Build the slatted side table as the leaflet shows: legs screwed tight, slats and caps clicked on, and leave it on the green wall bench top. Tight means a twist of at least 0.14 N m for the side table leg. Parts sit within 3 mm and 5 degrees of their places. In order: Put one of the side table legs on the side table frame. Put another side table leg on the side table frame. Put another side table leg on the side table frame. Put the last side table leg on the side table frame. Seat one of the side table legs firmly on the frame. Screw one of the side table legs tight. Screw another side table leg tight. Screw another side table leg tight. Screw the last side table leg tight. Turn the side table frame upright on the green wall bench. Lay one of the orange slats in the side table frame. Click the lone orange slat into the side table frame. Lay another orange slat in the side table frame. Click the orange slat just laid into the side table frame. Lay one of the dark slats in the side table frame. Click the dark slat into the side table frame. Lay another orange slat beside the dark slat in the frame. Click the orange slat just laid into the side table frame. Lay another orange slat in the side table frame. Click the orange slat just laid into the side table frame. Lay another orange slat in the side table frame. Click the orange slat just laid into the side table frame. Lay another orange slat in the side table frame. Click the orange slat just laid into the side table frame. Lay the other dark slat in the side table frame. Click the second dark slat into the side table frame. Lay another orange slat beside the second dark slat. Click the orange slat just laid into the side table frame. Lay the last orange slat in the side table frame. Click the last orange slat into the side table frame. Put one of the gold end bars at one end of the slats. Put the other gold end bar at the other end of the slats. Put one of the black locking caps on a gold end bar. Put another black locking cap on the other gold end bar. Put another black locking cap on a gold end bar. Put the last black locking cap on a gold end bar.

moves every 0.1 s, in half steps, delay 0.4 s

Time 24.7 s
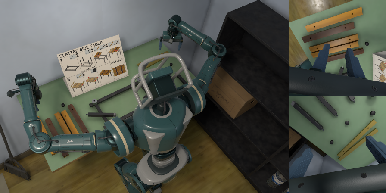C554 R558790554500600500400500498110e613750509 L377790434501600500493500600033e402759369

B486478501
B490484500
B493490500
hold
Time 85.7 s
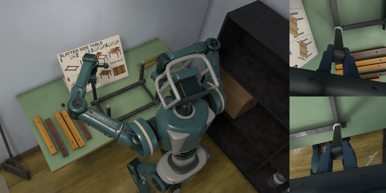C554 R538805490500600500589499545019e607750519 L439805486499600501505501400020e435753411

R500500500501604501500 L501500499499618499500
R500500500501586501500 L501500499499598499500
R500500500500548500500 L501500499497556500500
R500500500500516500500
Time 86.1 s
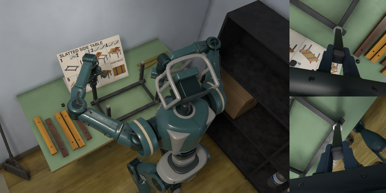C554 R538805490501600500596500472019e607748519 L439805486500600501429500430020e435754411

hold
hold
R500500500500500500512 L501500499499500499512
hold
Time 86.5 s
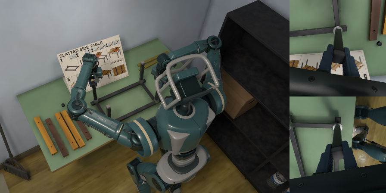C554 R538805490501600500572500430019e607745518 L440805486500600501402500479020e435755411

hold
hold
R500500500500482500500 L499500501499482501500
R500500500500438500500 L500500500499438501500e503488503
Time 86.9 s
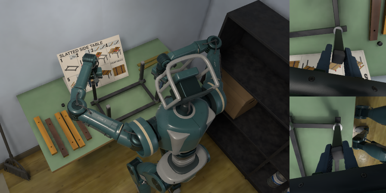C554 R538805490500600500571500430025e607745518 L440805485500600501402501479029e435755411

R500500500500400500500 L500498500499400501500
R500500500500384500500 L500498500500384500500
R500500500500380500500 L500500500500380500500
R500500500500380500500e504512504 L499500499500380500500
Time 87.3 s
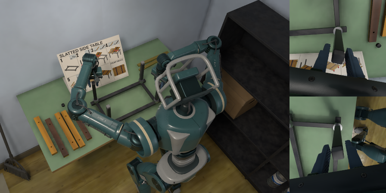C554 R538805490500600500578500437031e607745518 L440805485500600500405500469032e435755411

R500500500500382500500 L500500500500382500500
R500500500500382500500 L500500500500382500500
R500502500500380500500 L500500500499380501500e503488500
R500500500500380500500 L500500500499380501500
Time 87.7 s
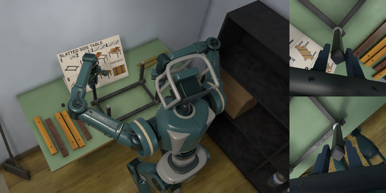C554 R538805490500600500599500515031e607749519 L440805485500600500458500409032e435753411

R500500500500382500500e500512503 L500500500501382501500
R499500499500380500500 L500500500501380501500
R500500500500380500500 L500500500500380500500
R500500500500380500500e503510503 L500500500500380500500
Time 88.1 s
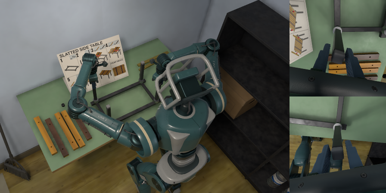C554 R538805490500600500554500584031e606752520 L440805485500600500541499409032e435752411

R500500500500380500500 L500500500499380501500e504486501
R500500500500382500500 L500500500499382501500
R500500500500382500500 L500500500500380500500
R500500500500382500500 L500502500500380500500
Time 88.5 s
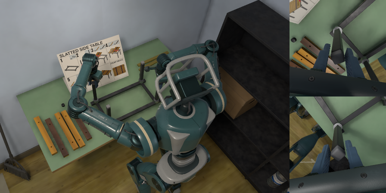C554 R538805490500600500471500596031e606755520 L440805485500600500596500471032e436751411

R500500500500380500500e497508500 L499500499500380500500
R500500500500380500500 L500498500499382501500e506484503
R500500500500380500500 L500498500499380501500
R500500500500382500500 L500500500499382501500
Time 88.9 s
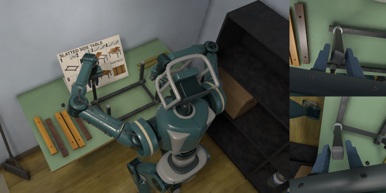C554 R538805490500600500409500542031e606757521 L440805485500600500584500554032e436748411

R500500500500398500500 L500502500501398501500
R500500500500442500500 L500500500500442500500
hold
L500500500500498500500
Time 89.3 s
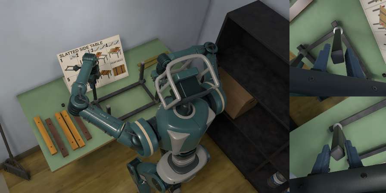C554 R538805490500600500409500458031e606759521 L440805485500600500515500599032e437746411

hold
hold
R500500500500500500468 L500500500500500500468
hold
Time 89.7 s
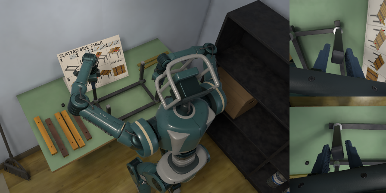C554 R538805490500600500430500429031e605761521 L439805485500600500479500598032e437745411

hold
hold
hold
hold
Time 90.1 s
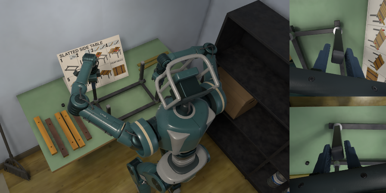C554 R538805490500600500430500429023e605761521 L440805485500600500479500598028e437745411

R500500500500518500500 L500500500500518500500
R500500500500562500500 L500500500500562500500
R500500500500600500500e501488499 L500500500500600500500
R500500500500614500500 L500500500500616500500
R500500500500616500500 L500500500500618500500e499506501
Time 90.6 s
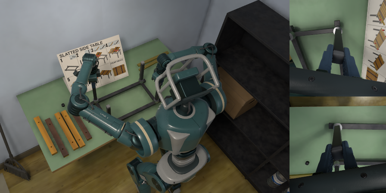C554 R538805490500600500430500429019e605761521 L440805485500600500479500598020e437745411

R500500500500620500500 L500500500499620499500
R500500500500618500500e500482497 L500500500499618499500
R500500500500620500500 L500500500499620499500
R500502500500620500500 L500500500499620499500
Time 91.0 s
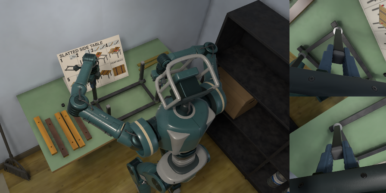C554 R538805490500600500402500481019e606759521 L440805485500600500538500593020e436747411

R500500500500620500500 L500500500499620499500
R500500500499618501500e503486497 L500500500499620499500e499506499
R500500500499618501500 L500500500499620499500
R500500500499620501500 L500500500499620499500
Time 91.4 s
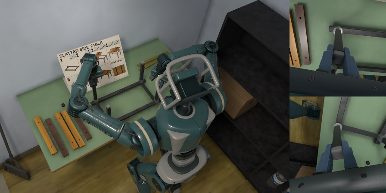C554 R538805490500600500421500561019e606756521 L440805486500600500595500532020e436749411

R500500500499620501500 L500500500499618499500
R500502500499618501500e504484496 L500500500499618499500
R500502500499618501500 L500500500499620499500e500504500
R500502500500620500500 L500500500499620499500
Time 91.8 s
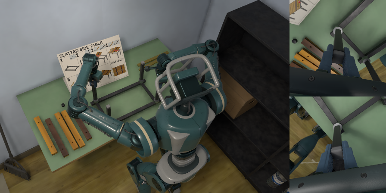C554 R538805490500600500495500600019e606754520 L440805485500600500586500448020e435751411

R500502500500620500500 L500500500499622499500
R500502500500618500500 L500500500499618499500
R500502500500620500500 L500500500499618499500
R500502500500620500500e503482494 L500500500499620499500e499502504
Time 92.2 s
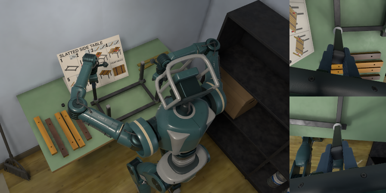C554 R538805490500600500572500570019e607751520 L440805485500600500518500402020e435752411

R500502500500618500500 L500500500499620499500
R500502500500600500500 L500500500499602499500
R500502500500558500500 L500500500499558499500
hold
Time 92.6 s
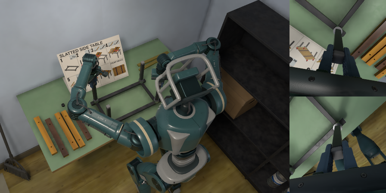C554 R538805490500600500600500490019e607748519 L440805485500600501437500423020e435754411

hold
R500502500500500500512 L500500500499500499512
hold
hold
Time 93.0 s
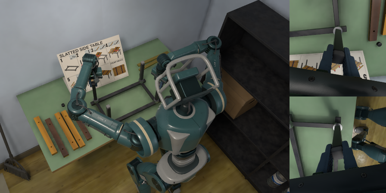C554 R538805490500600500572500431019e607746518 L440805485500600501402500479020e435755411

hold
R500498500501496501500 L501500499499496501500
R500498500501460501500 L500500500499462501500
R499500501500416500500 L501500501500416500500
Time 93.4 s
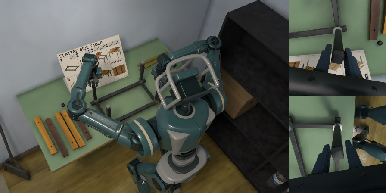C554 R538805490500600500571500429031e607746518 L439805485500600500402500481030e435755411

R499502501499388499500e500512503 L500500500500388500500e500490500
R500500500500380500500 L500500500500380500500
R501498499500380500500 L500500500500382500500
R500500500500382500500 L500500500500382500500
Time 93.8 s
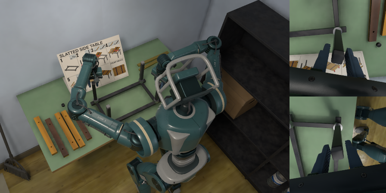C554 R538805490500600501578501437031e607746518 L440805485500600500404500471032e435755411

R499500501500382500500 L500500500500380500500
R500502500500382500500e500510503 L500500500500380500500e501488499
R500500500500380500500 L500500500499382501500
R500500500500382500500 L500500500499382501500
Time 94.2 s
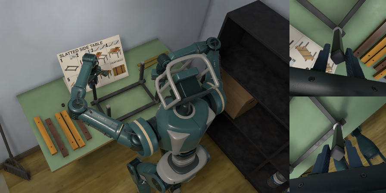C554 R538805490500600500599500515031e607749519 L440806485500600500456500410032e435753411

R500500500500382500500 L500500500500382500500
R500500500501382501500 L500500500500382500500
R501500499501382501500e501508501 L500500500500382500500
R500500500500380500500 L500500500499382501500
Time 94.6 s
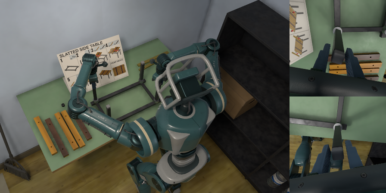C554 R538805490500600500553500585031e606752520 L440805485500600500540500408032e435752411

R500500500500380500500 L500500500499380501500e504486501
R500500500500380500500 L500500500500380503500
R500500500500382500500 L500498500500382503500
R500500500500380500500e497506500 L501500499500380500500
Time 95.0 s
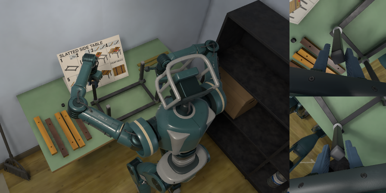C554 R538805490500600500472500596031e606755520 L439805485501600500595499470032e435751411

R500500500500380500500 L500500500500380500500
R500500500501382499500 L499500501500382500500e504486501
R500500500501382499500 L500500500499380501500
R500500500500384500500 L500500500499384501500
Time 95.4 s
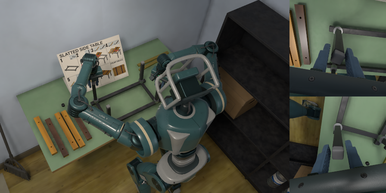C554 R538805490500600500409500542031e606758521 L440805485499600500586501552032e436748411

R500500500500418500500 L500500500501420501500
R500500500500466500500 L500500500500466500500
R500500500
R500500500500500500500
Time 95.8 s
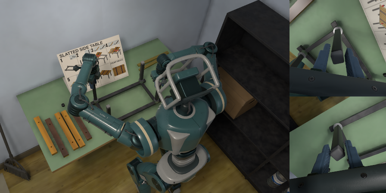C554 R538805490501600501409501458031e605759521 L440805485500600500516500599032e437746411

hold
R500500500500500500468 L500500500500500500468
hold
hold
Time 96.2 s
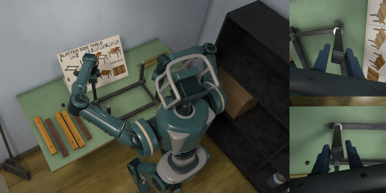C554 R538805490500600500430500429031e605761521 L439805485500600499480501598032e437745411

hold
R500500500500504500500 L500500500500504500500
R500500500500538500500 L500500500500538500500
R500500500500584500500 L500500500500584500500
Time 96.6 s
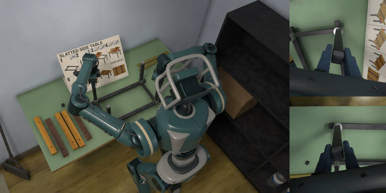C554 R538805490500600500430500428020e605761521 L439805485500600499480501598020e437745411

R500500500500610500500e506488500 L500500500501610499500
R500500500500618500500 L500500500501618499500e497506497
R500500500500620500500 L503500500501620499500
R500500500500620500500 L503500500499620499500
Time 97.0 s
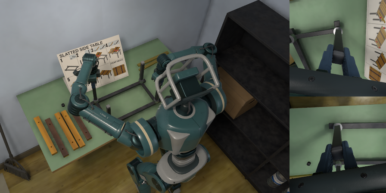C554 R538805490500600500423500436019e605761521 L439805485500600500491500600020e437746411

R500500500500620500500e504484499 L501500499499620499500
R500502500500620500500 L501500499500620497500
R500502500500620500500 L501500499500620497500
R500502500500620500500 L500500500499620499500
